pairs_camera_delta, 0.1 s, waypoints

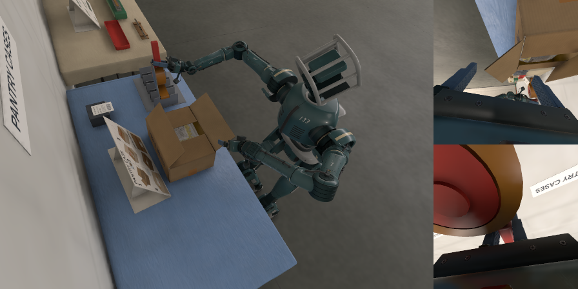R -322 -426 1326, -84 2 -54, 45 59 -67, 22. L 70 -11 1243, -41 -18 90, -91 -2 -42, 110. Base. Camera 1240, 11 -58 -81

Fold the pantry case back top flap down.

R: position x=-1 y=+0 z=+0 rotation rx=-0.2 ry=+0.0 rz=-0.1 grip=-21 | L: position x=-26 y=-2 z=+63 rotation rx=+0.3 ry=+0.1 rz=-0.3 | base forward=+0 left=+0 turn_left=+0.0
